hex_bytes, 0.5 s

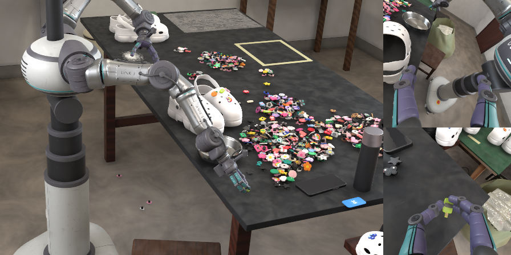R 210 960 1543, 65 69 -32, -23 -23 -95, 8, tips 0 -10 96, 8 7 96, -8 11 97. L -117 796 2095, 10 51 -85, -86 -39 -34, 83, tips 0 50 96, 8 -49 97, -8 -49 97. Camera 1004, 3 45 89, 100 -6 0

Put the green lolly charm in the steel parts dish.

88479170482780C7D7FFF800800800800800800800800800800800800800800800000800800800800800800800800800
